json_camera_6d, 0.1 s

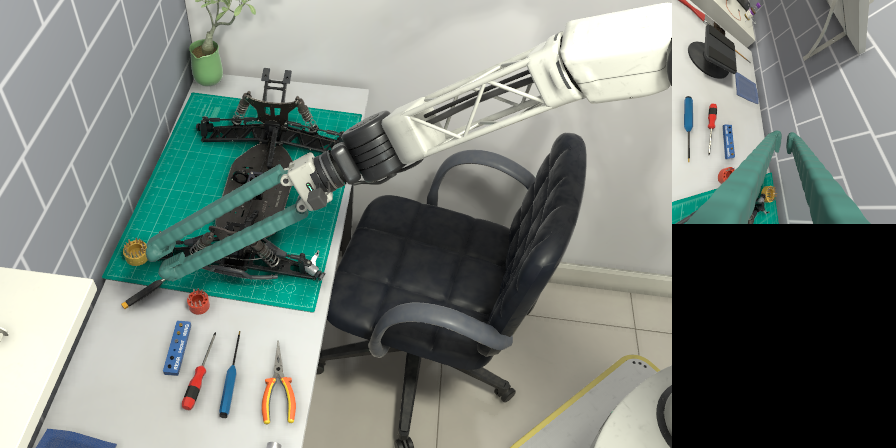R -292 57 1249, -88 45 19, -48 -81 -34, 13. Camera 1958, 1 -65 -76
{"arm": {"position": [-0.292, 0.057, 1.249], "rotation": [0.004, 0.390, -0.921, -0.483, -0.805, -0.343], "gripper": 0.013}}

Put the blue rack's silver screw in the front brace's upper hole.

{"arm": {"position": [-0.308, 0.076, 1.227], "rotation": [-0.080, 0.071, -0.994, -0.378, -0.925, -0.036], "gripper": 0.010}}
